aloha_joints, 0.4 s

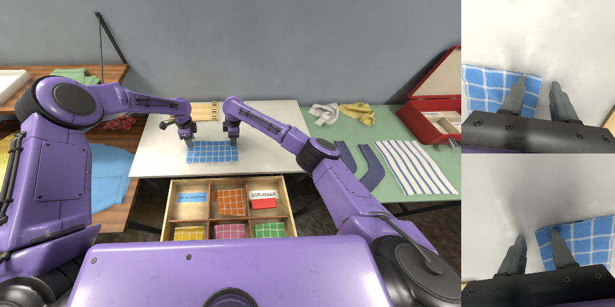R joints 68 9 106 60 -80 -109 -6, 581 -28 134, 0 -1 -100, -100 -1 0, 40. L joints 114 12 26 77 -25 -55 -45, 578 181 135, 0 0 -100, 100 1 0, 41. Torso joints 790. Base. Camera 119 -2 749, 53 -2 -85, -3 -100 0
[1.987, 0.208, 0.445, 1.342, -0.434, -0.964, -0.793, 0.43, 1.184, 0.151, 1.842, 1.055, -1.394, -1.902, -0.113, 0.43, 0.790, 0.000, 0.000, 0.000]

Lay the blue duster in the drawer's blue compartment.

[2.040, 0.218, 0.456, 1.351, -0.402, -1.021, -0.786, 0.43, 1.232, 0.156, 1.849, 1.069, -1.334, -1.957, -0.079, 0.43, 0.789, 0.000, 0.000, 0.000]
